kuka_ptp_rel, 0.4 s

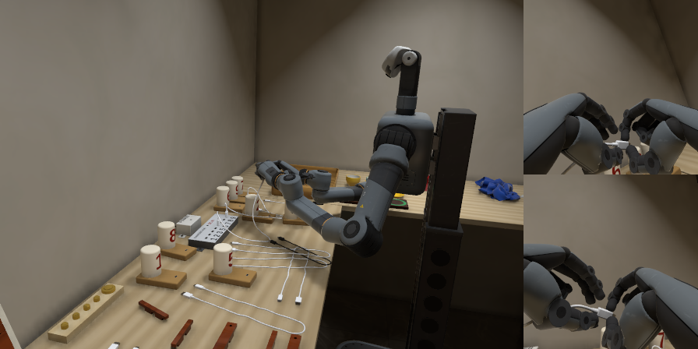R joints 7 23 -49 110 -69 -52 118, 545 -3 184, 81 37 -45, 58 -41 70, 0, tips 16 34 107, 25 55 109, 6 45 63, -14 43 57. L joints 6 44 -36 117 -35 -6 99, 533 28 199, 45 -72 -54, -68 12 -73, 21, tips 17 -30 123, 25 -67 124, 6 -68 124, -13 -40 66. Torso joints 695. Base. Camera 49 1438 607, 32 -91 -26, -94 -34 3

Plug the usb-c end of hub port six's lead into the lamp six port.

R: PTP_REL {A1 -0.03, A2 0.03, A3 0.01, A4 0.05, A5 0.00, A6 0.01, A7 0.01}
L: PTP_REL {A1 7.04, A2 8.04, A3 -7.55, A4 3.18, A5 -7.58, A6 -9.62, A7 -10.32}
L: GRIP(26.2)
L: SET_thumb({thumb_x -0.9, thumb_y 11.9, thumb_z 2.2})
L: SET_index({index_x -0.1, index_y -4.5, index_z 0.7})
L: SET_middle({middle_x 0.0, middle_y -3.3, middle_z 1.4})
L: SET_ring({ring_x 0.0, ring_y 0.2, ring_z 1.5})
